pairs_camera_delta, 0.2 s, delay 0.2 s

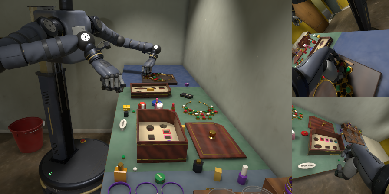R -128 -16 814, 2 93 36, 85 17 -49, 16, tips 17 25 106, 17 68 108, 6 44 74, -10 40 66, -21 39 60. L 3 -161 1594, -5 94 35, 55 -27 79, 11, tips 18 -29 106, 17 -65 108, 6 -44 73, -10 -40 64, -21 -38 58. Base. Camera 1290, 2 -92 -39

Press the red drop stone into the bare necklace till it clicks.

R: position x=+0 y=+0 z=+0 grip=+1 thumb thumb_x=+0 thumb_y=+0 thumb_z=+0 index index_x=+0 index_y=+0 index_z=+0 middle middle_x=+0 middle_y=+0 middle_z=+0 ring ring_x=+0 ring_y=+0 ring_z=+0 little little_x=+0 little_y=+0 little_z=+0 | L: position x=-1 y=+0 z=-1 grip=-9 thumb thumb_x=+0 thumb_y=-4 thumb_z=+0 index index_x=+1 index_y=+9 index_z=+0 middle middle_x=+0 middle_y=+0 middle_z=+1 ring ring_x=+0 ring_y=+0 ring_z=+1 little little_x=+0 little_y=+0 little_z=+1 | base forward=+0 left=+0 turn_left=+0.0
